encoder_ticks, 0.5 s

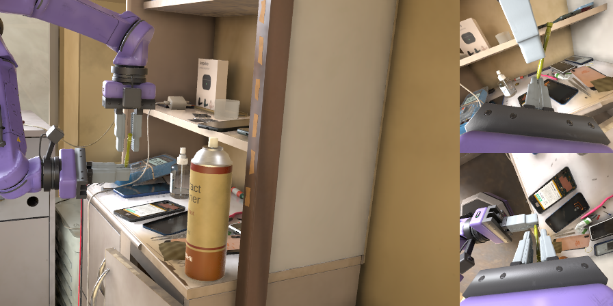R joints 144 -15 22 64 25 -92 154, 553 -12 164, 0 0 -100, 99 -17 0, 19. L joints 131 -1 38 121 -14 98 90, 552 5 104, 98 -17 0, -15 -85 -50, 0. Torso joints 484. Camera 237 -937 350, 50 84 -19, 86 -50 7
3685,1880,2303,2778,2334,1001,3801,19,3541,2037,2476,3426,1885,3167,3069,0,484

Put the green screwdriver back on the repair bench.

3685,1880,2303,2778,2335,1001,3801,0,3541,2038,2476,3426,1884,3167,3069,28,484
